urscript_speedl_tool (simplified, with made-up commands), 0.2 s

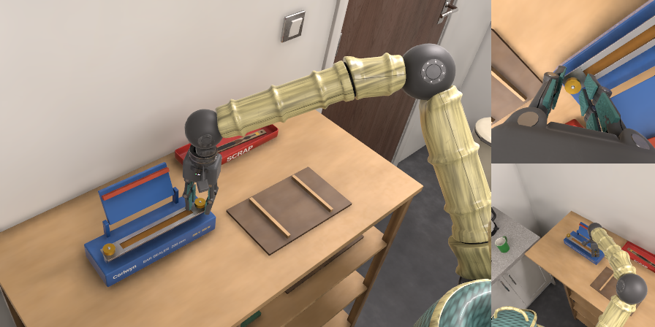R -25 951 876, -1 100 0, -98 -1 21, 36. Base. Camera 1054, 6 68 73, 100 -9 0

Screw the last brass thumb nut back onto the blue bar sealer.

speedl(in_tool([0.001, -0.001, 0.000, 0.03, -0.02, -2.02]), a=5)
rq_move(174)
set_base([0.000, 0.000, 0.00])
